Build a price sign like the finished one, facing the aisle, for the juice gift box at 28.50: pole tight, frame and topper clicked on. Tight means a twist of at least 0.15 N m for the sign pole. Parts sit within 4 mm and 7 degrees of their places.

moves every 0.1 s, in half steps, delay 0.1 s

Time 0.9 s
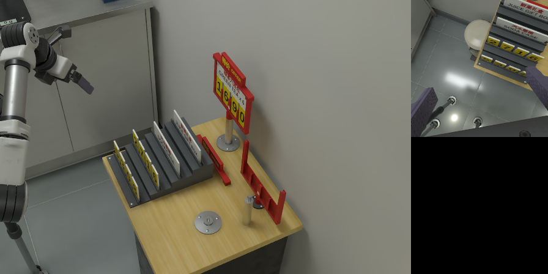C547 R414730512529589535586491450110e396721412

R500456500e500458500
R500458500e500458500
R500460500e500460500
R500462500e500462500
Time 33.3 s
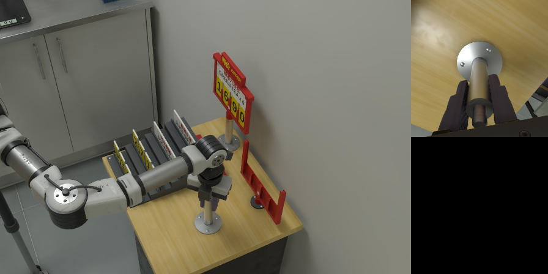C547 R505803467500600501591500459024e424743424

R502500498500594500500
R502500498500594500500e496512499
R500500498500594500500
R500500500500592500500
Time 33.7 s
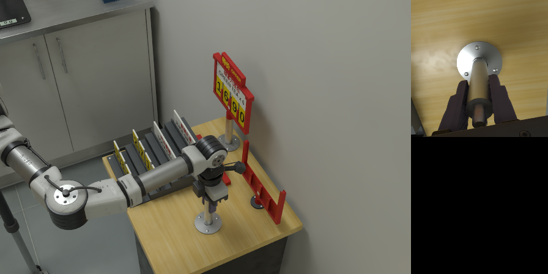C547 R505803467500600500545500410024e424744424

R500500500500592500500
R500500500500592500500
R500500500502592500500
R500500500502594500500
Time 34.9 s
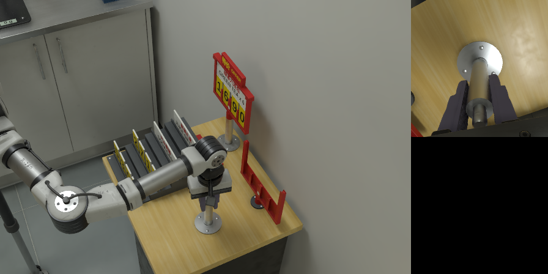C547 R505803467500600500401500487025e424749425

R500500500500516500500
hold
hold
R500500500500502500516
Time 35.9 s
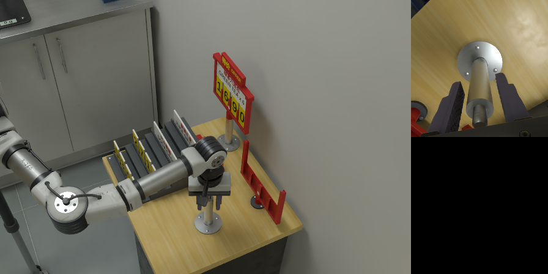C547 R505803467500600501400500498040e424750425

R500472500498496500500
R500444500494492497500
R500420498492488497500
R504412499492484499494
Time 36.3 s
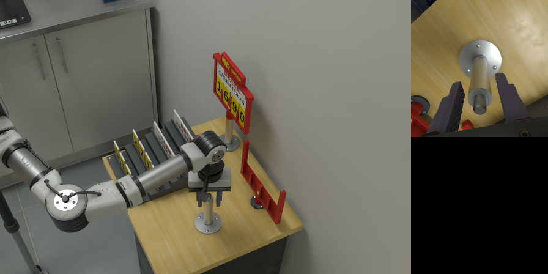C547 R505795467501600498400501494040e424743424

R526432512490480498500
R551464524488476498500
R571498535488474498500
R583516539486474498500
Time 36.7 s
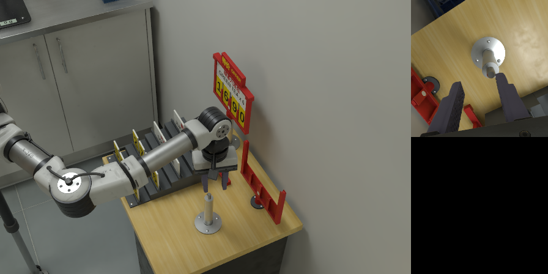C547 R512783470503600491402501478034e433735434

R585524541486472496500
R583526539486472496500
R581532539490480496500
R579536539494490497500
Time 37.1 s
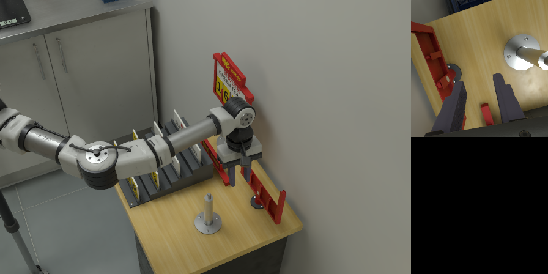C547 R530788479507598483409500459034e444734454

R568536531
R549530524
R526518512
hold
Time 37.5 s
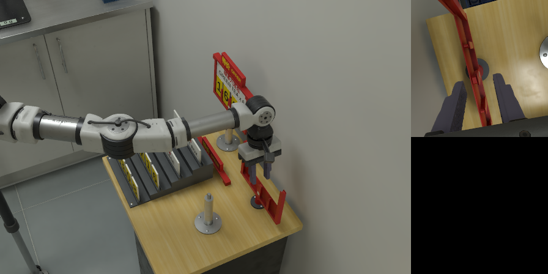C547 R543794485508598482410499457034e450736475

hold
hold
R500530500
R500556500498498500500
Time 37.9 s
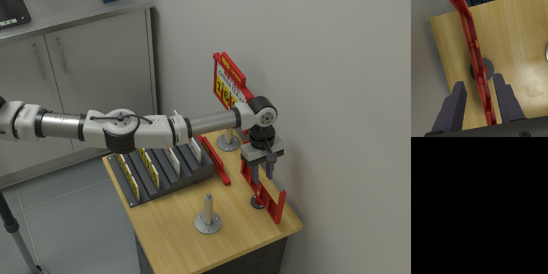C547 R543794485509598482410500457034e450736475

R502566500
R502556500
R500534500
hold
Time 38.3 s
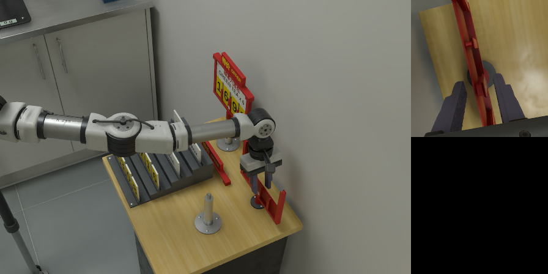C547 R543807485509598481410500456034e450742478

R500500500
R500500500500500500466
hold
hold
hold
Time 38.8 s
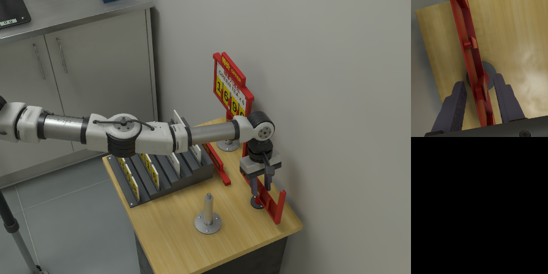C547 R543808485509598481410500456034e450743478

hold
hold
R500494500
R500470500
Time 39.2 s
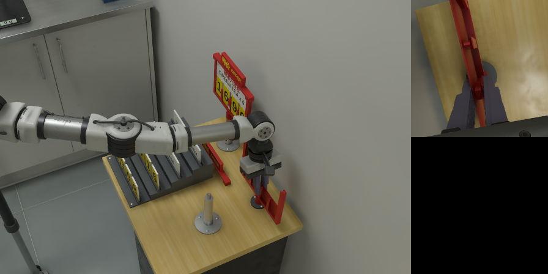C547 R543808485509598481410500456012e450743478

R500440500
R494414497
R485400494
R468402483
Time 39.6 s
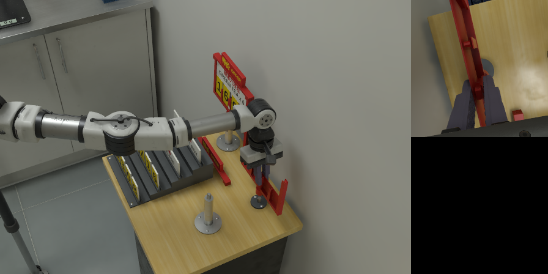C547 R543794485509598481410500456012e450738474

R451412474502502500500
R435428466e468476396
R421442461
R413460458
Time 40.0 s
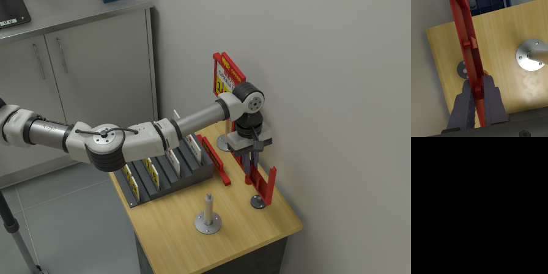C547 R531777479510598481410501457012e444729455

R410474456
R421490461
R440498472e458496443
R466502487e476492470
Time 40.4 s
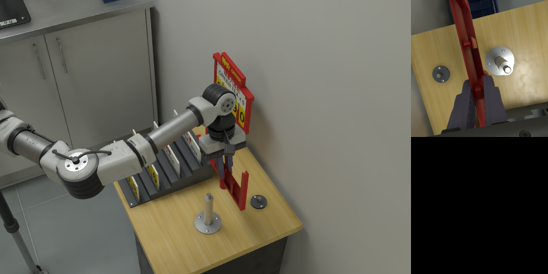C547 R512772470510598481410501456012e431727432

R489502494
R498502500
hold
R498500500
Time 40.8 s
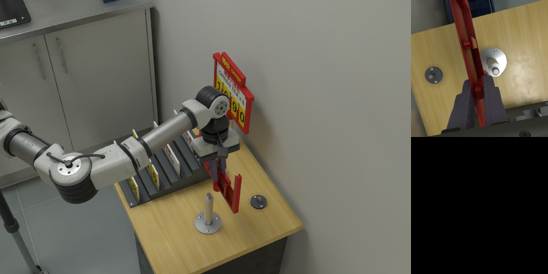C547 R510772469509598481410500457012e430727430

R483500491
R468502485
R472508486500502500500
R483516493
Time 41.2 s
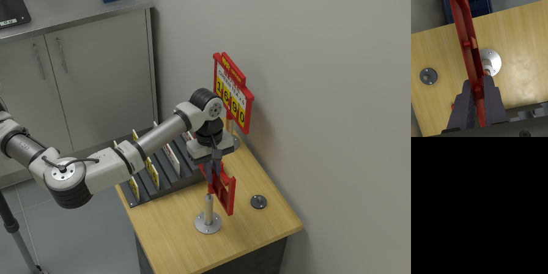C547 R506772467509598481410500457012e427727427

R494520499
R500520500
R500518500
R500520500
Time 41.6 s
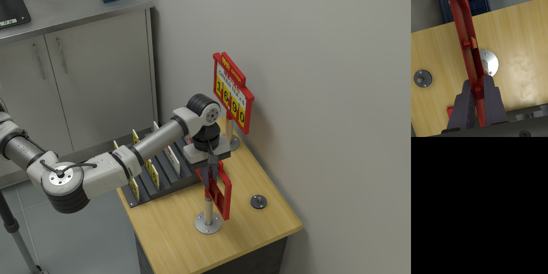C547 R505777466509598481410500457012e426729425

R500520500
R500520500
R500522500
R500530500
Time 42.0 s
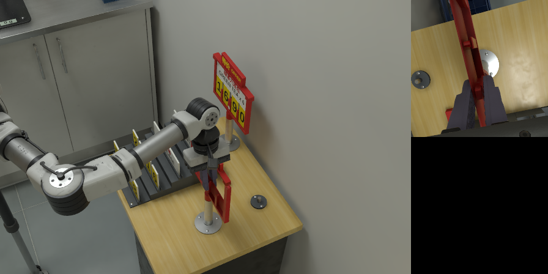C547 R505779466509598481410500457012e426731425

R500532500
R500528500
R500512500
R500496500
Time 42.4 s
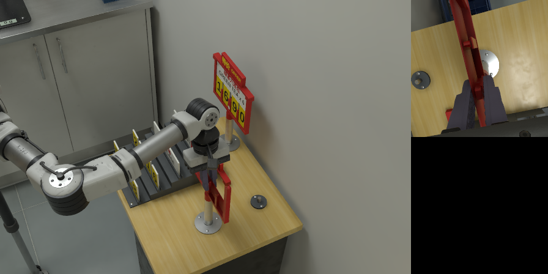C547 R505779466509598481410500457012e426731425

R500494500
hold
R500492502
hold
R500494502500500500519
hold
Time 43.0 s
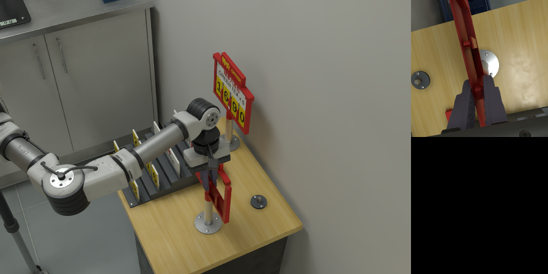C547 R505779466509598481410500457012e426730425

hold
hold
hold
hold
R498496498
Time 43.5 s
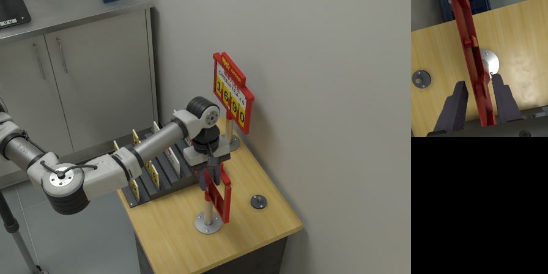C547 R505778467509598481410500457031e426730425

R500470498
R496444499500500500494e498462502
R480430501e487446494
R457434501e470434483
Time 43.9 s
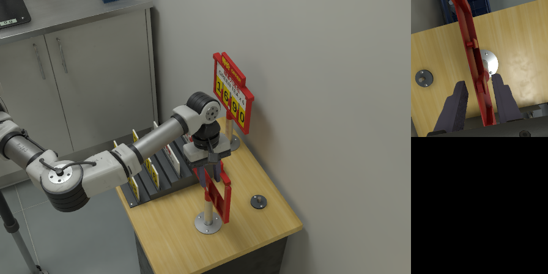C547 R505772466509598481410500457031e426726425

R431458501502500500500e456450469
R410484506504500503500e442460459
R405502524504500503500e447464465
R410510545505500505500e467482479
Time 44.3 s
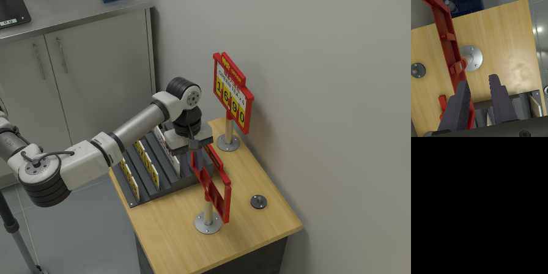C547 R491763467509598482410501457025e416715419

R427518568507500505500e493500495
R442524584507500505500
R451526592507500505500
R455524594510500504500
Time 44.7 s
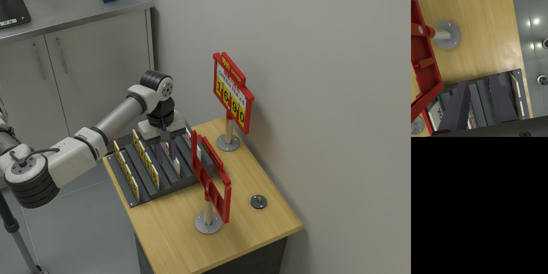C547 R474766480507599486410500457025e414713418

R455524592510500504500
R453524592507498505500
R455526592508498503500
R455526592508500503500e544516541
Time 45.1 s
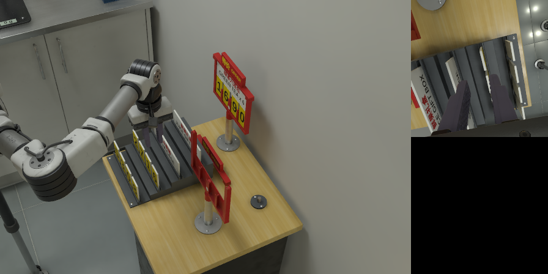C547 R464771500504600492410500457025e421714424

R456530590510500504500e544524543
R456536586510500504500e543528547
R459548581508500503500e541530547
R464556573
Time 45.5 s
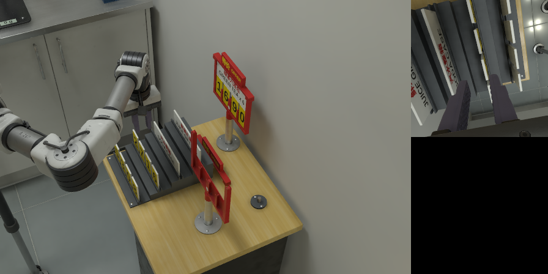C547 R455778520502600497410500457025e431719433

R473556557504500503500
R480546539
R489526521
hold
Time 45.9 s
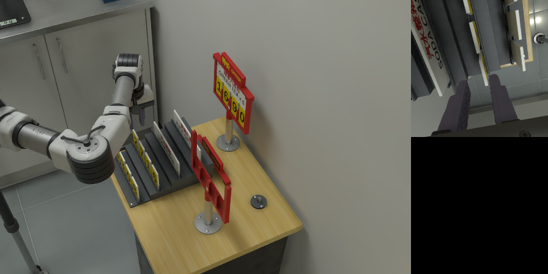C547 R448790532500600500410500457025e438724442

hold
hold
hold
R498524498
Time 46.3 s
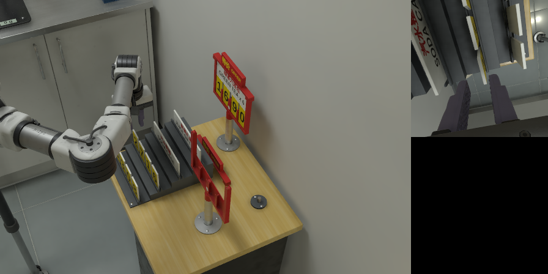C547 R448791533500600500410500457025e438725443

R497546495500498500500
R497554495
R497550495
R498530498
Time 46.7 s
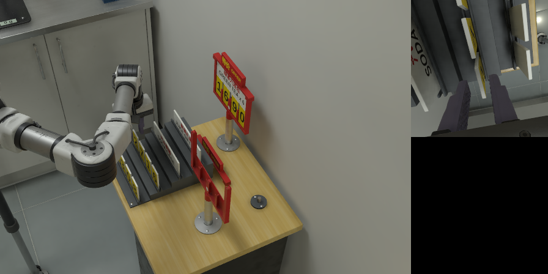C547 R447800532500600500410500456025e439728443

R500510498
hold
R500500500500500500475
hold
hold
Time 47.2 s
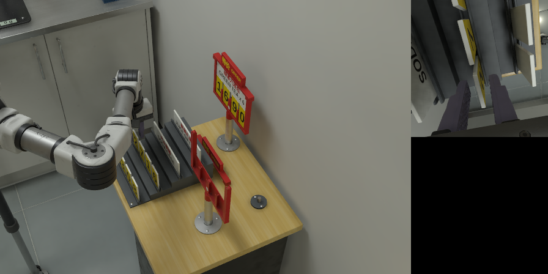C547 R447802532500600500410500456025e439730442

hold
hold
hold
R500494500
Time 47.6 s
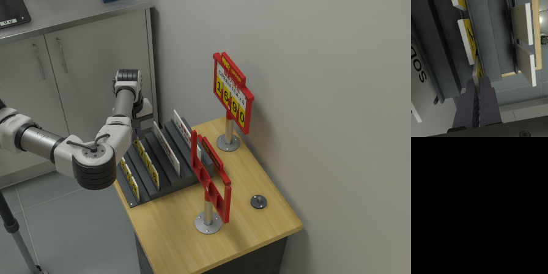C547 R447802532500600500410500456004e439730442

R500468500
R500438500
R500412500
R503398496
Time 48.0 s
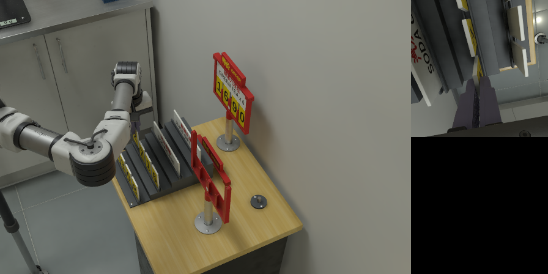C547 R447793532500600500410500456004e438727442

R513396484e484456485
R523402467e477464476
R534416451
R544426436
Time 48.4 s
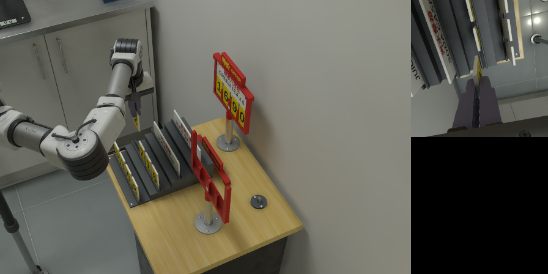C547 R451771527500600500410500456004e435717439

R550432429
R550434429
R549436431
R548434428e473488476
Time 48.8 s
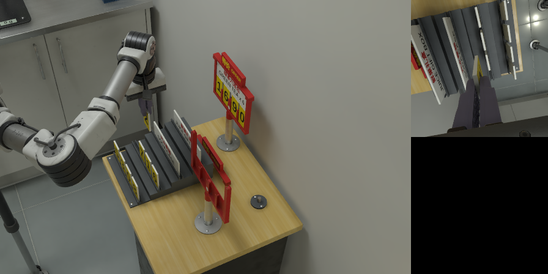C547 R461756512500600500410500456004e427712430

R550434429
R551436431500502500500
R557440434e474452496
R567448435e481450505
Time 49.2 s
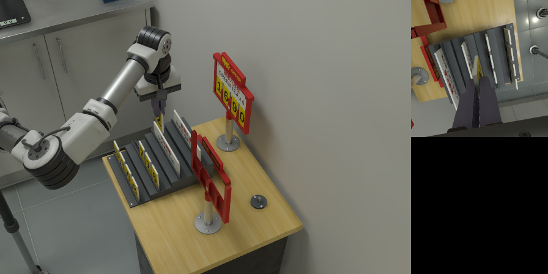C547 R474741495499600501410500457004e420705426

R580460444e505474519
R588474455e524494528
R584488469e531500533
R568498480
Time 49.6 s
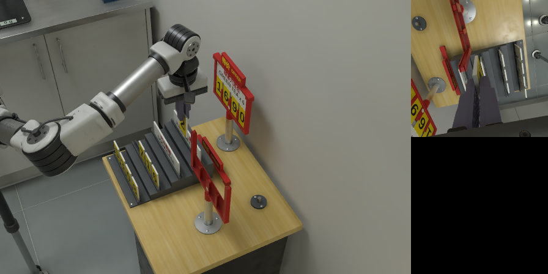C547 R489734486499600501410500457004e422702429

R538502492
hold
R502502502
hold
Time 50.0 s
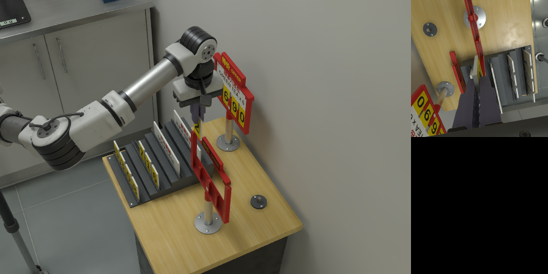C547 R496734484500600500410500457004e425702434

hold
hold
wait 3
R500512500
R500522500
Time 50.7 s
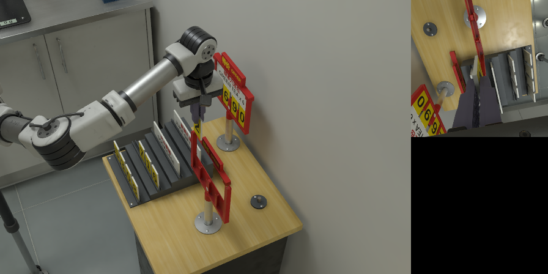C547 R496734484500600500410500457004e426702434

R500524500498502500500
R500524500
R500540498500500500500
R500558498
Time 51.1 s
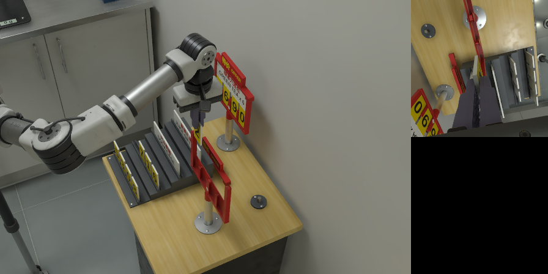C547 R496740484500600499409500458004e426704433

R502570500
R500572502
R500562500
R500548500
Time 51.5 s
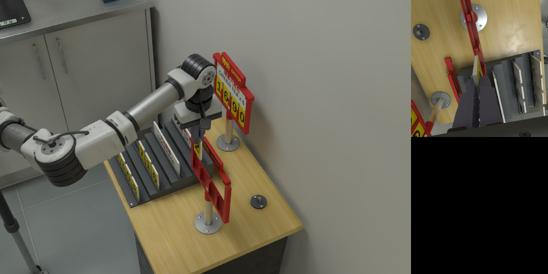C547 R496755484500600500410500457004e426711430

R500536500
R500534500
R500542498
R500548500
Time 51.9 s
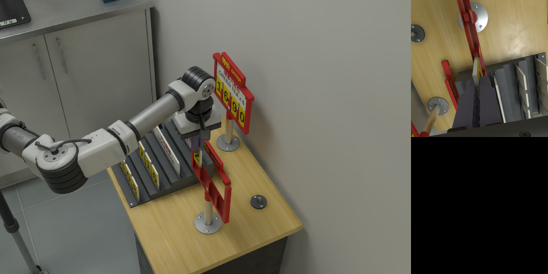C547 R496764484500600500410500457004e426715428

R500542500
R500530500
hold
R500506500
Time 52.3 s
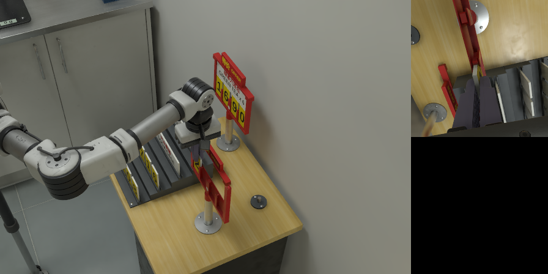C547 R496771484500600500410500457004e426719427

hold
hold
R500506500500500500518
hold
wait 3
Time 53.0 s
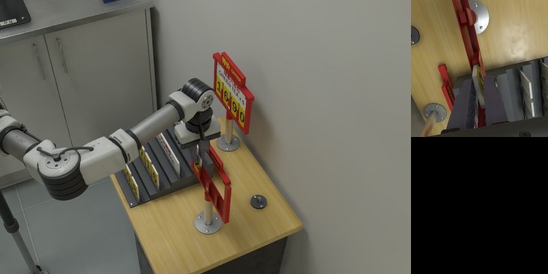C547 R496771484500600500410500457019e426719427

hold
R500486500e502498502
R500460500e501488504
R487442494500500500503
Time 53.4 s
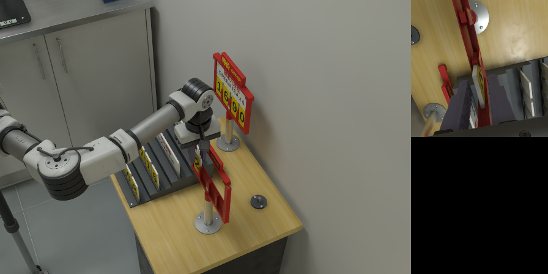C547 R496770484500600500410500457022e426719427

R460440482498500500500
R434458471
R416486467
R411516476498500500500
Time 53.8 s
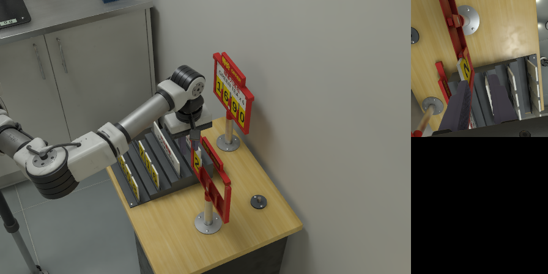C547 R489759481501600499410500457025e420714423

R413538497494498499500
R421556514492498499500
R429566527492500497500
R435572530492500497500e495526491
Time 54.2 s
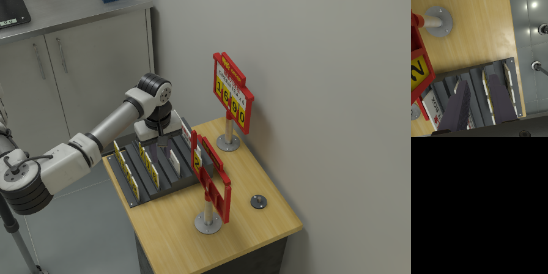C547 R468768480503600495410500457025e408715413

R439574531492498497500e503526496
R445578530494498497500
R451584527
R462580520498500500500
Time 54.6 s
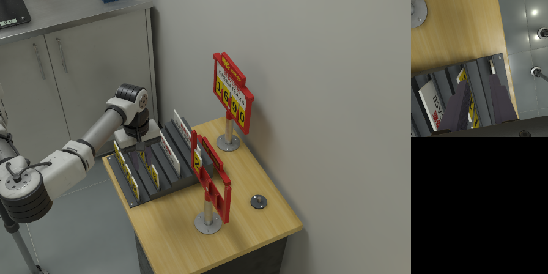C547 R457782485505599490410500456025e409720413

R474568514
R485546508
R493522503
hold
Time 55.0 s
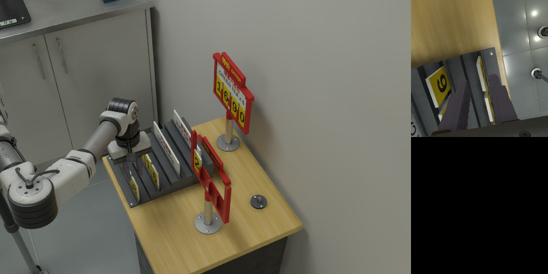C547 R450797489505599489410500456025e411726413

hold
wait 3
R502498498
hold
hold
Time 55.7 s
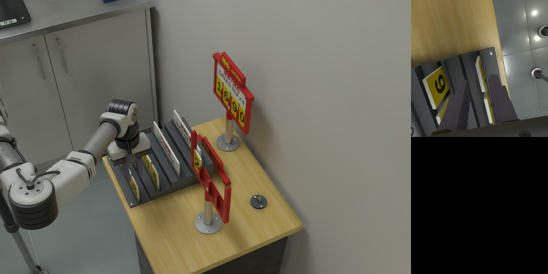C547 R450797489505599489410500456025e411726413

hold
R498524500
R498548500
R498554502500500502500
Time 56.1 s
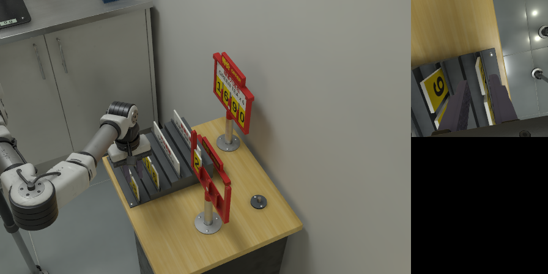C547 R450801489505599489410500456025e411727413

R498548502
R500530500
R500510500
hold
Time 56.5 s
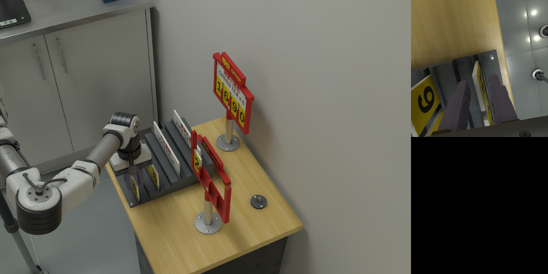C547 R450809489504599489410499456025e413732414

R500498500500500500475
hold
R500500500
hold
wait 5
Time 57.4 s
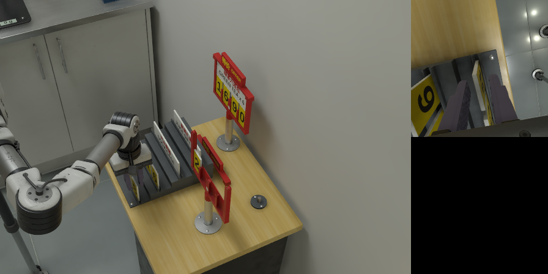C547 R450809489504599489410499456014e413732414

hold
R500496500
R500472500
R500444500
